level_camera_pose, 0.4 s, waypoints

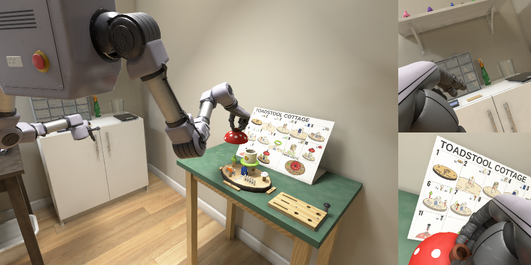R 187 317 988, -3 98 18, 93 -4 37, 18, tips 15 28 124, 22 61 125, 5 60 125, -12 42 56, -28 40 51. L -659 420 1228, -7 70 71, 51 64 -58, 96, tips 15 12 123, 26 -105 124, 5 -106 125, -16 -106 122, -40 -102 103. Base. Camera 528, 0 33 95, 100 -1 0
R547579497497598518593496537018t500500500i500500500m500500500r500500500l500500500 L335605557493570571551564442096t500500500i500500500m500500500r500500500l500500500 B500500500

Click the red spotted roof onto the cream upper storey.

R558577475500599516597496522004t502520494i499490496m500490496 L335605557494571570551563441096
